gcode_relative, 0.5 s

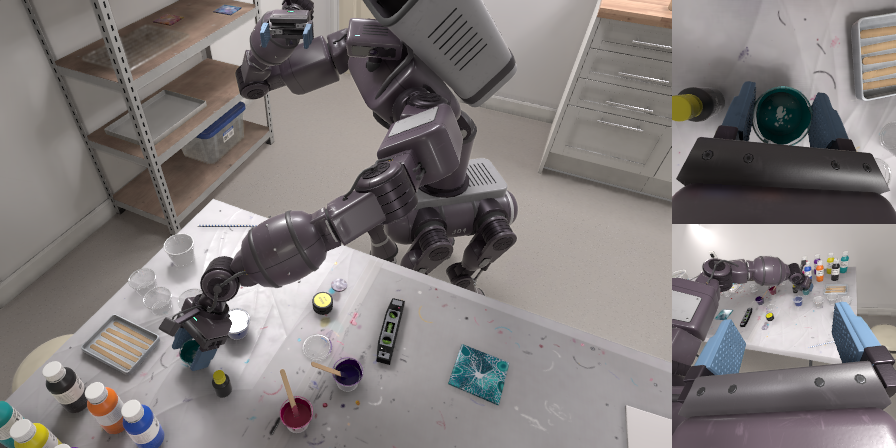R 544 52 1163, 33 94 -7, 94 -33 -3, 94. L 836 653 809, 49 32 -81, 55 -84 0, 56. Camera 661 1196 1645, -15 -70 -70, -98 21 0

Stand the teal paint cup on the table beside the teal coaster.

T2 G91 G1 X-14.1 Y7.2 Z71.9 A0.0 B0.0 C0.0 S54.2
